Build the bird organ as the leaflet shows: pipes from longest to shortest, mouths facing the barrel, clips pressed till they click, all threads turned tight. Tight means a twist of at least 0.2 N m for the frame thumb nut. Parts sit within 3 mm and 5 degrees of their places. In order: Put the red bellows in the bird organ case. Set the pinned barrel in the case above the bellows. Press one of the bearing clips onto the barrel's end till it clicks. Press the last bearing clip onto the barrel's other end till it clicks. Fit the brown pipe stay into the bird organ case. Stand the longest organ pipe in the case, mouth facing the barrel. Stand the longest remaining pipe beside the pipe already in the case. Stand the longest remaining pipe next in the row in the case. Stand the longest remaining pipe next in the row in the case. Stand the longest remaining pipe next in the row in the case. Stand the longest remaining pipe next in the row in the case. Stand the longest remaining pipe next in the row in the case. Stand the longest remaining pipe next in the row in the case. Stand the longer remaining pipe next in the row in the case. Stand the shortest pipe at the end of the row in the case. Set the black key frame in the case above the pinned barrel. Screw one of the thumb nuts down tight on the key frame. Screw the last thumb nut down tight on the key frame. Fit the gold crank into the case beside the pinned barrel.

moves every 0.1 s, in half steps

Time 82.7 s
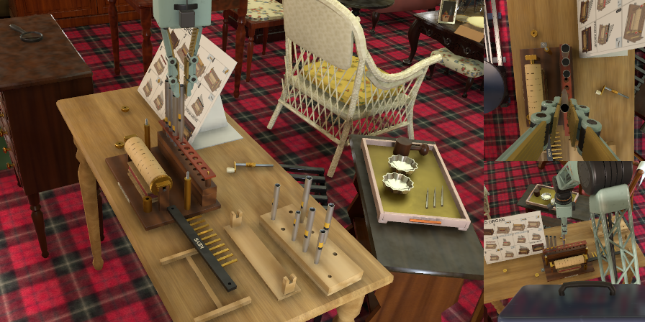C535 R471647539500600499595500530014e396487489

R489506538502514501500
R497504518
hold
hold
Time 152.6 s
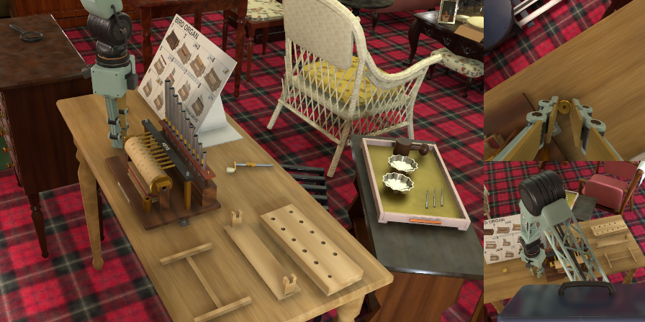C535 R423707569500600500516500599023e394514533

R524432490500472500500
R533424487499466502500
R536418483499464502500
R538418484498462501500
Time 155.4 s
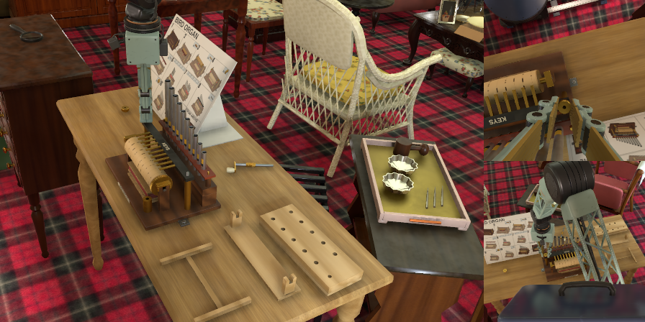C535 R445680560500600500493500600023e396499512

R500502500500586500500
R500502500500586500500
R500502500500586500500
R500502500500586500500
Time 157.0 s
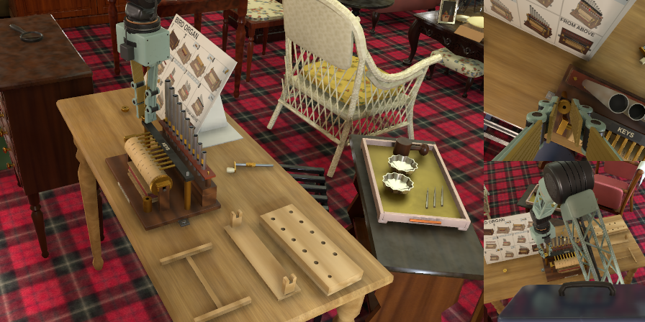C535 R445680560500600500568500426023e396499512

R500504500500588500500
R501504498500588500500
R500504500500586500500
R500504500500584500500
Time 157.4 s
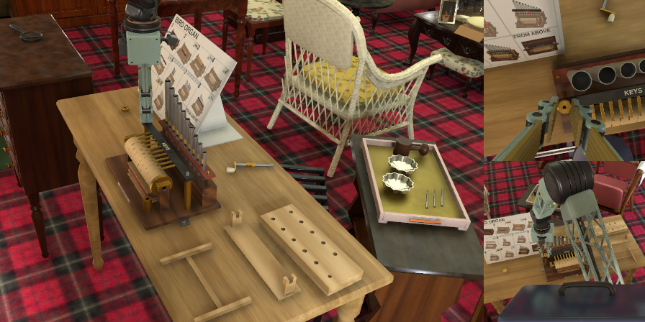C535 R445680560500600500512500401023e396499512

R500504500500586500500
R500504500500586500500
R500504500500586500500
R500504500500586500500
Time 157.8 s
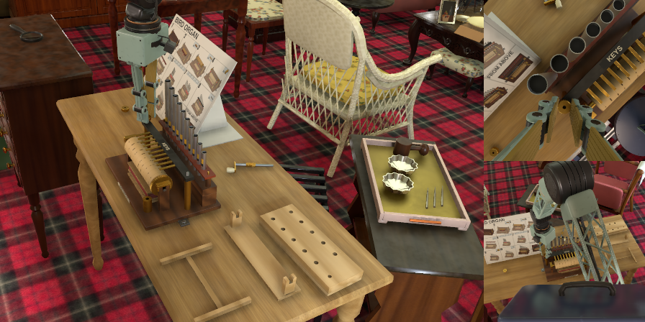C535 R445680560500600500453500412023e396500512

R500504500500586500500
R500504500500586500500
R500504500500586500500
R500504500500588500500
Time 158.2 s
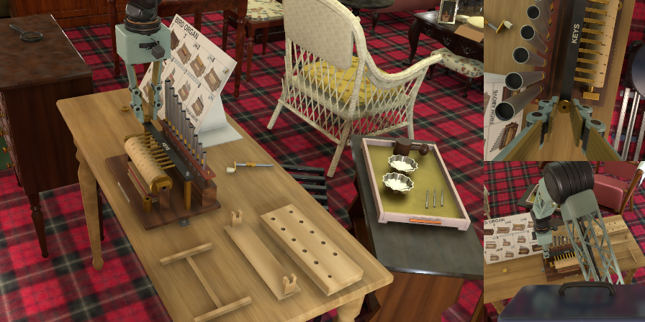C535 R445680560500600500410500456023e396500512

R500504500500588500500
R500504500500586500500
R500504500500586500500
R500504500500586500500
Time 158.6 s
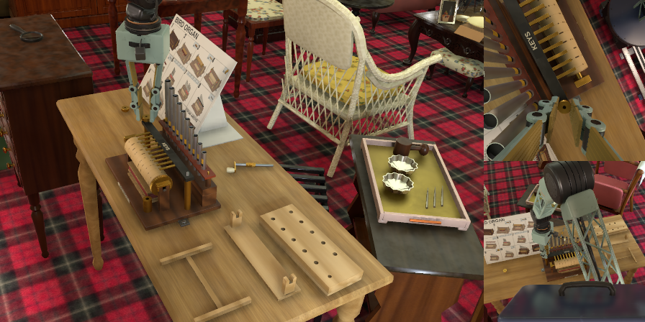C535 R445680560500600500401500516023e396500512

R500504500500586500500
R500504500500576500510
R500504500500546500507
hold
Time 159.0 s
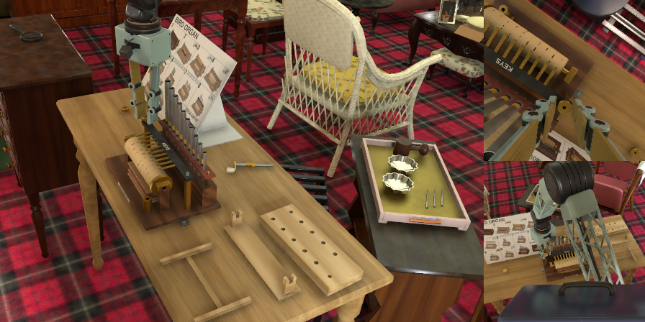C535 R445681560500600500417500556034e396500512

hold
R500498500500490500500
R500500500500460500500
R500500500500430500500
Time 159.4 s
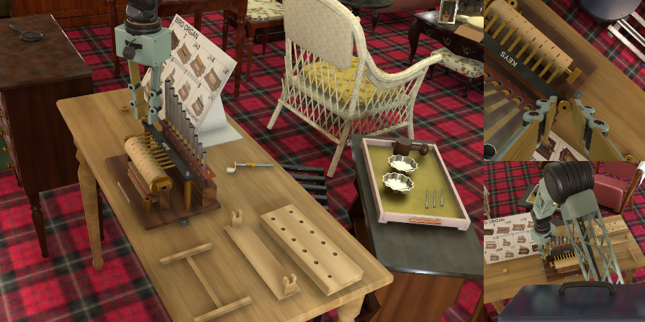C535 R445681560500600500408500540031e396500512

R500500500500418500500
R500500500500416500500
R500500500500416500500
R500500500500416500500
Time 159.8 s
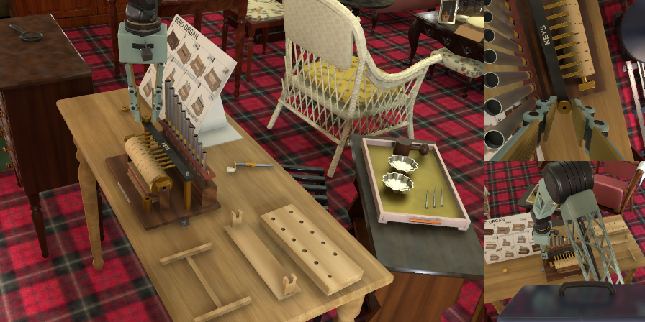C535 R445681560500600500402500480031e396500512

R500500500500418500500
R500500500500418500500
R500500500500416500500
R500500500500416500500
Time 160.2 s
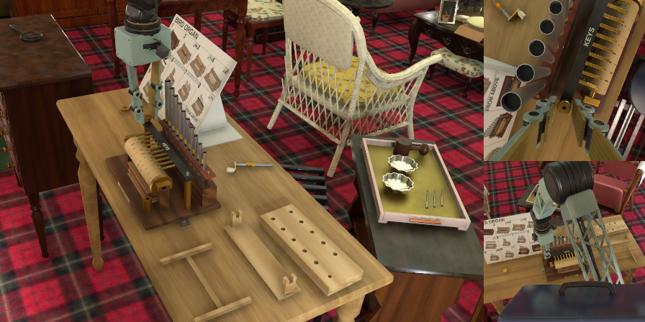C535 R445681560500600500431500428031e396500512

R500498500500416500500
R500500500500416500500
R500500500500414500500
R500500500500414500500
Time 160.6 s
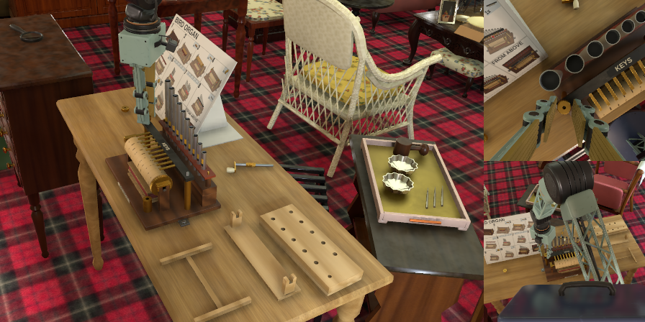C535 R445681560500600500485500401031e396500512

R500498500500414500500
R500500500500414500500
R500500500500414500500
R500500500500414500500
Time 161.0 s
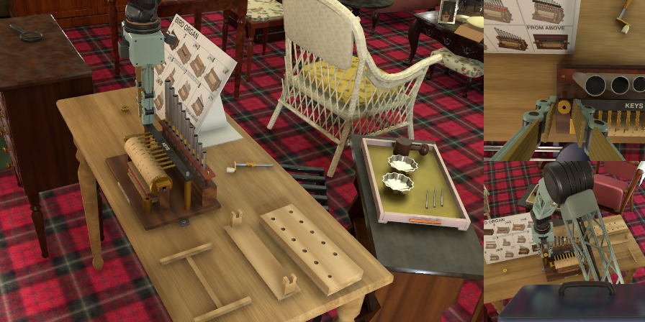C535 R445680560500600500546500411031e396500512

R500500500500416500500
R500500500500416500500
R500500500500416500500
R500498500500418500500
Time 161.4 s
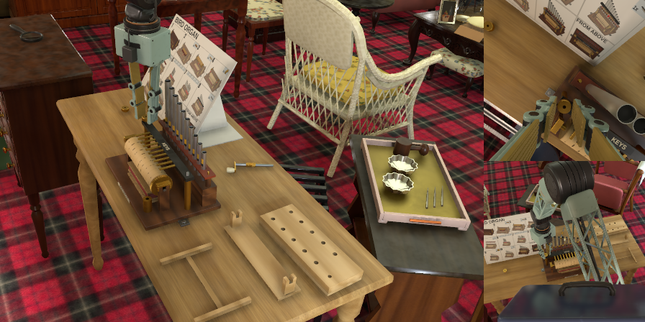C535 R445680560500600500589500454031e396499512

R500500500500418500500
R500500500500416500500
R500500500500418500500
R500500500500418500500
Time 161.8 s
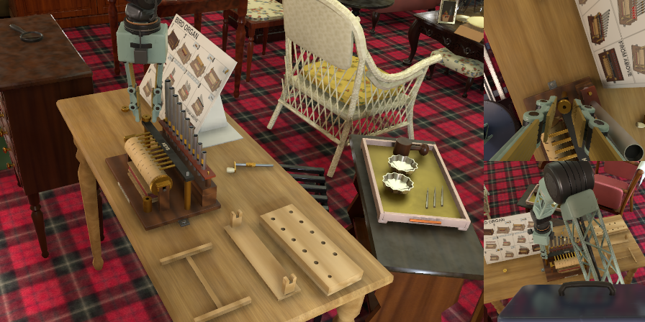C535 R445680560500600500599500512031e396499512

R500500500500418500500
R500500500500416500500
R500500500500416500500
R500500500500416500500
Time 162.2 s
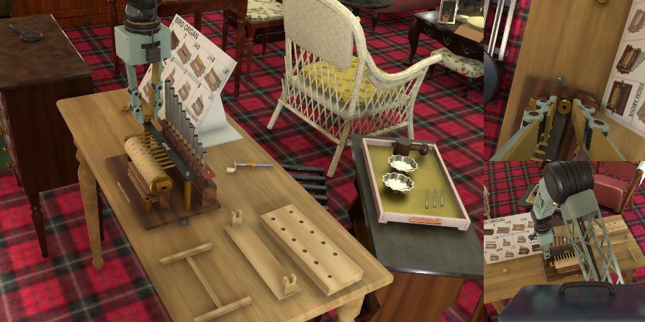C535 R445680560500600500574500567031e396499512

R500500500500418500500
R500500500500418500500
R500500500500418500500
R500500500500416500500
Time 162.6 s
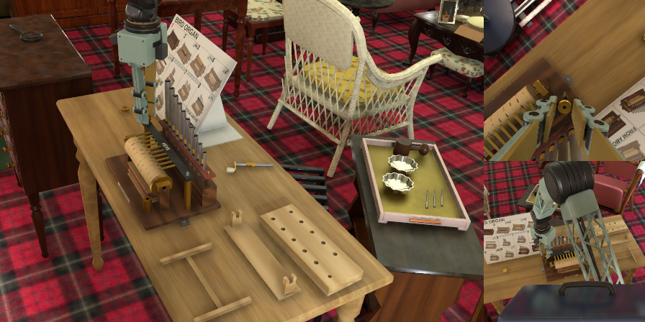C535 R445680560500600500524500597031e396499512

R500500500500416500500
R500500500500426500500
R500500500500454500500
hold
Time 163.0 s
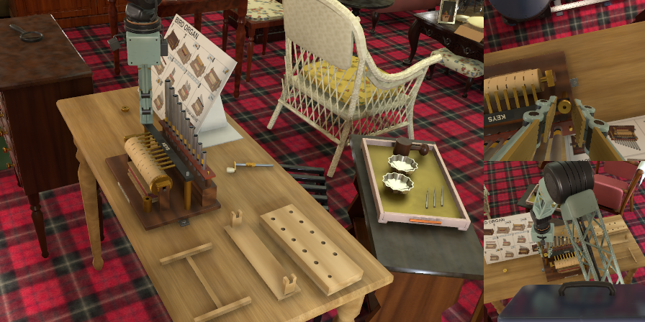C535 R445680560500600500480500598031e396500512

hold
R500500500500502500488
hold
hold
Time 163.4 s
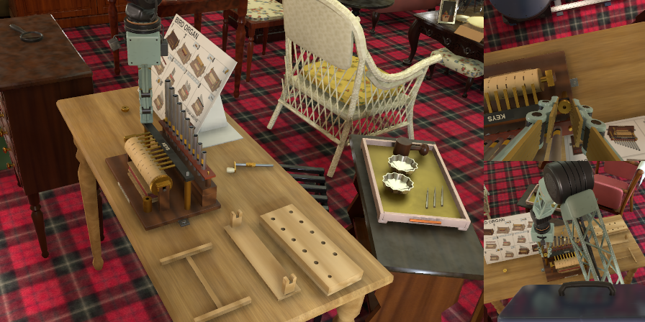C535 R445680560500600500481500598024e396500512

hold
hold
R500500500500520500500
R500500500500554500500
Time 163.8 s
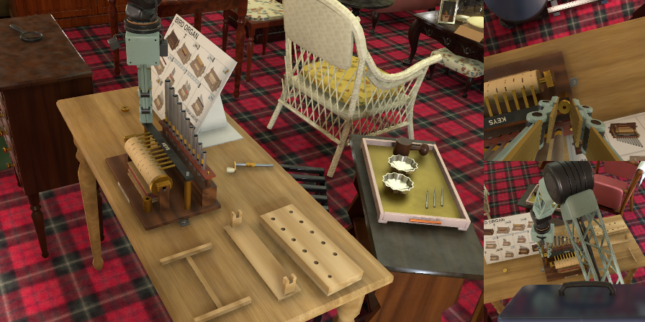C535 R445680560500600500491500600024e396500512

R500500500500576500500
R500500500500582500500
R500500500500582500500
R500500500501584498500
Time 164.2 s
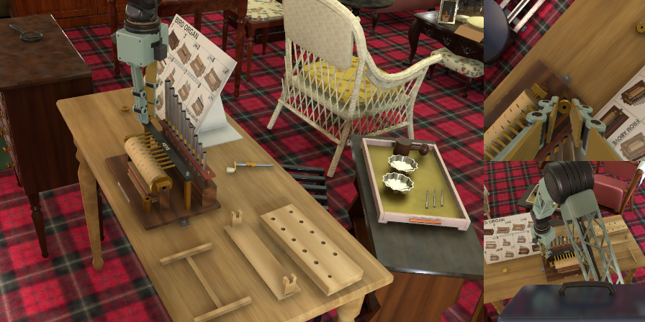C535 R445680560500600500548500587024e396500512

R500500500501584498500
R500500500500582500500
R500500500499582502500
R500500500500584500500
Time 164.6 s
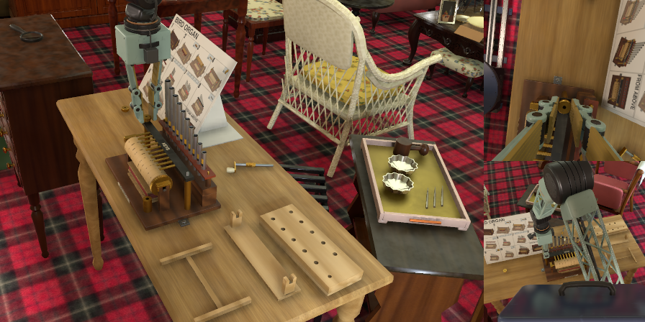C535 R445680560500600500590500544024e396500512

R500500500501584498500
R500500500500582500500
R500500500500582500500
R500500500500584500500
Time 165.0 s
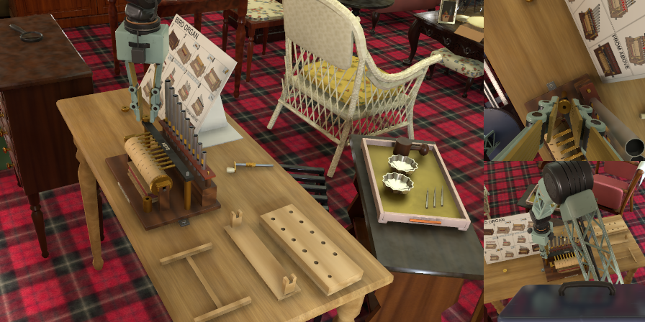C535 R445680560501600499599499486024e396500512

R500500500500584500500
R500500500500582500500
R500500500501584498500
R501500498500586500500
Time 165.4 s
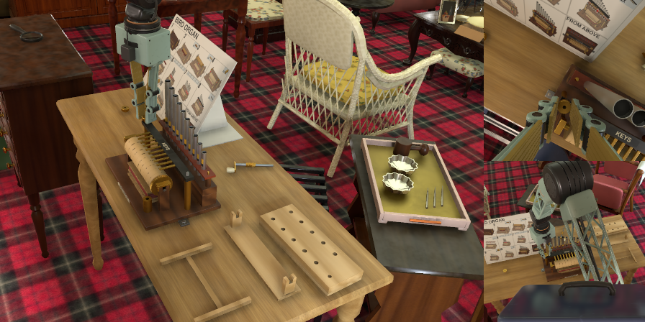C535 R445680560500600499573499431024e396500512

R500500500500586500500
R500500500500586500500
R500500500501586498500
R501500498500586500500
